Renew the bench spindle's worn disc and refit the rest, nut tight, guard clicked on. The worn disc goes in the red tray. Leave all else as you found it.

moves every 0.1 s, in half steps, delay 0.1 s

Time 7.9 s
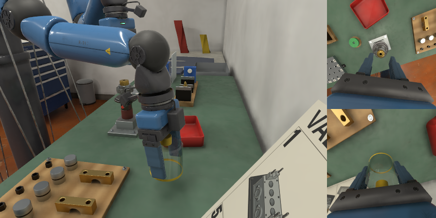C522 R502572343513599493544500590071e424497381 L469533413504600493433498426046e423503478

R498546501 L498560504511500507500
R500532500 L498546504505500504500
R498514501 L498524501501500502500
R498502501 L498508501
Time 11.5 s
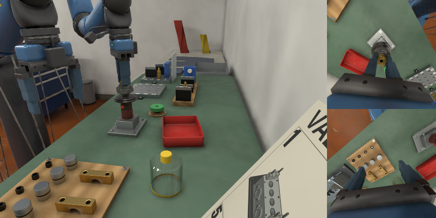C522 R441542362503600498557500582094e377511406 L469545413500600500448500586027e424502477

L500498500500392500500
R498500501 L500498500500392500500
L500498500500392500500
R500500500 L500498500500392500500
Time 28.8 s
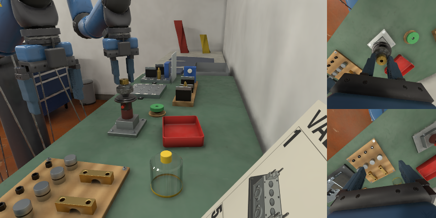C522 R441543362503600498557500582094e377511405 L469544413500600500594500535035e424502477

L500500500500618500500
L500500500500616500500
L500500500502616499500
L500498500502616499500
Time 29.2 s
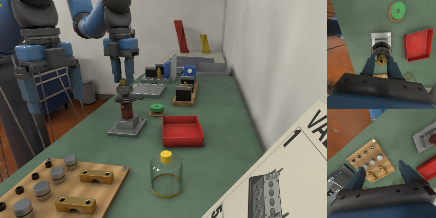C522 R441543362503600498557500582094e377511405 L469544413500600500586500449035e424502477

L500498500500616500500
L500500500500608500500
L500500500500568500500
hold
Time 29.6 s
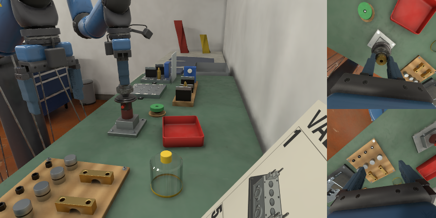C522 R441543362503600498557500582094e377511405 L469544413500600500521500402035e424502477

hold
L498500501500500500500
hold
L500500500500500500481
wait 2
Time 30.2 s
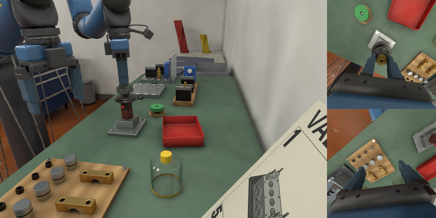C522 R441543362503600498557500582094e377511405 L469544413500600500516500401035e424502477

hold
hold
hold
L500500500500492500500
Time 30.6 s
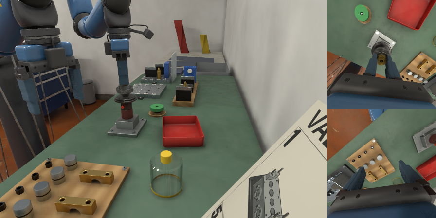C522 R441543362503600498557500582094e377511405 L469544413500600500517500401027e424502477

L500498500500450500500
L500498500500406500500
L500498500500386500500
L500500500500384500500
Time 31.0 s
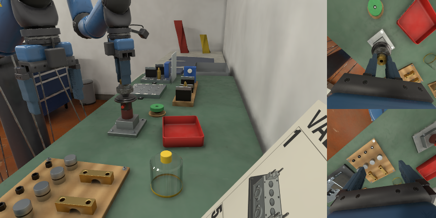C522 R441543362503600498557500582094e377511405 L469544413500600500561500421027e424502477

L500500500500384500500
L500498500500382500500
L500498500500382500500
L500498500499384498500
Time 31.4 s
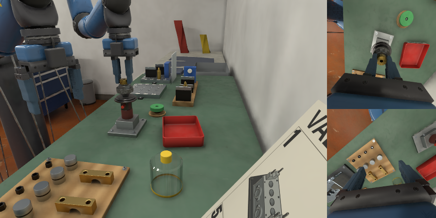C522 R441543362503600498557500582094e377511405 L469544413500600500600500499027e424502477

L500498500499384498500
L500498500500384500500
L500498500500384500500
L500498500500382500500
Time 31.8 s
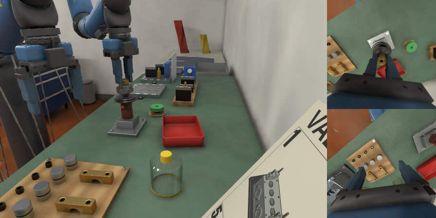C522 R441543362503600498557500582094e377511405 L469544413500600500564500577027e424502477

L500498500500382500500
L500498500499384498500
L500498500500384500500
L500498500500384500500
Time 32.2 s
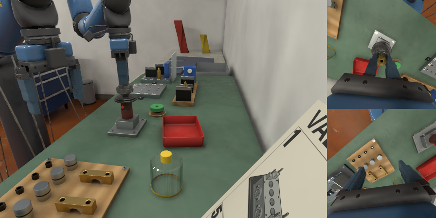C522 R441543362503600498557500582094e377511405 L469544413500600500480500598027e424502477

L500498500499382498500
L500498500500382500500
L500498500500384500500
L500498500499384498500
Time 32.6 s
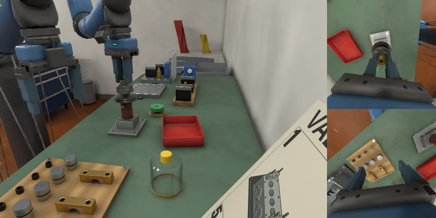C522 R441543362503600498557500582094e377511405 L469544413500600500411500545027e424502477

L500498500500384500500
L500500500500392500500
L500500500499432498500
L500500500500476500500
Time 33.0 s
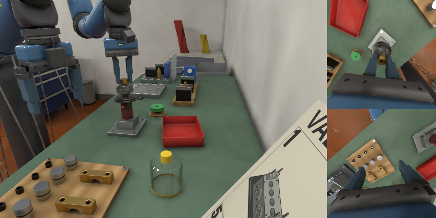C522 R441543362503600498557500582094e377511405 L469544413500600500406500466027e424502477

hold
hold
L498500501500500500514
L498500501500500500509
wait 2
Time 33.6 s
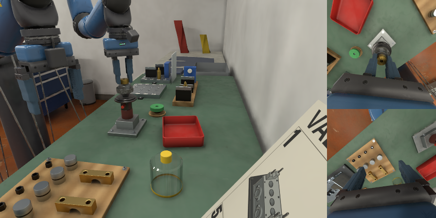C522 R441543362503600498557500582094e377511405 L469544413500600500408500461027e424502477

hold
hold
L500498500500508500500
L502498499500550500500
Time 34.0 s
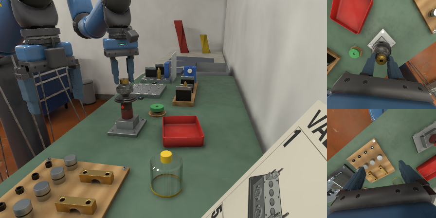C522 R441543362503600498557500582094e377511405 L469544414500600500407500462036e424502477

L502500499500594500500
L500500500500614500500
L498500501500616500500
L498500501500616500500
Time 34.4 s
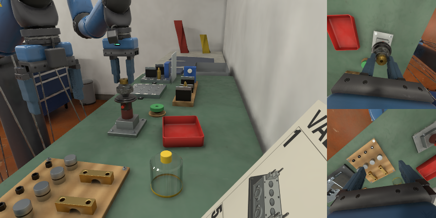C522 R441543362503600498557500582094e377511405 L469544413500600500405500531036e424502477

L500500500500616500500
L500498500500616500500
L500498500500616500500
L500500500500618500500
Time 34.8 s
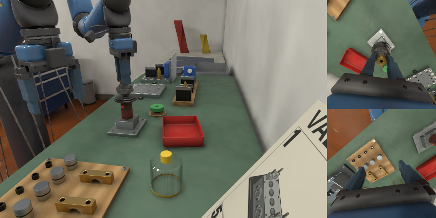C522 R441543362503600498557500582094e377511405 L469544413500600500465500594036e424502477

L500500500500618500500
L501500502500616500500
L501500502500616500500
L498500501502616499500
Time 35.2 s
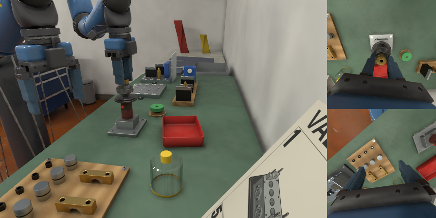C522 R441543362503600498557500582094e377511405 L469544413500600500551500586036e424502477

L498498501502616499500
L500498500500616500500
L502500499500618500500
L500500500500618500500
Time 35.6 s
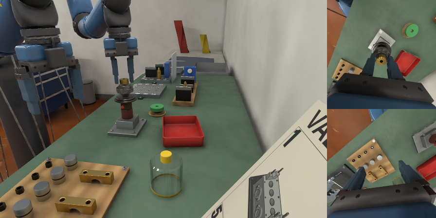C522 R441543362503600498557500582094e377511405 L469544414500600500599500513036e423502477

L500500500500616500500
L500500500502616499500
L500498500502616499500
L498498501500616500500
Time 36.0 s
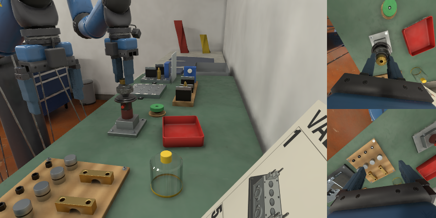C522 R441543362503600498557500582094e377511405 L469544413500600500572500431036e424502477

L498500501500608500500
L500500500500568500500
L500500500500524500500
hold
